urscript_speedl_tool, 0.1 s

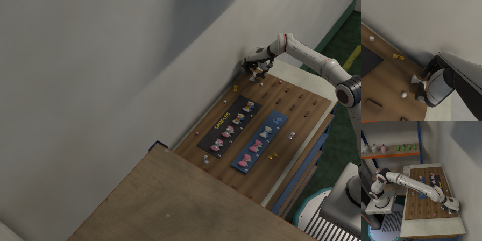R 213 1466 1396, 0 100 0, -82 0 58, 6, tips 24 47 155, 25 86 157, 9 61 105, -14 57 94, -30 55 85. Base. Camera 2332, -9 79 61, 99 12 0

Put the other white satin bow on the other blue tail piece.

speedl(in_tool([0.001, 0.008, 0.033, 0.00, 0.04, 0.00]), a=5)
rq_move(244)
set_thumb([0.000, 0.000, 0.000])
set_index([0.000, 0.000, 0.000])
set_middle([0.000, 0.000, 0.000])
set_ring([0.000, 0.000, 0.000])
set_little([0.000, 0.000, 0.000])
set_base([0.000, 0.000, 0.00])
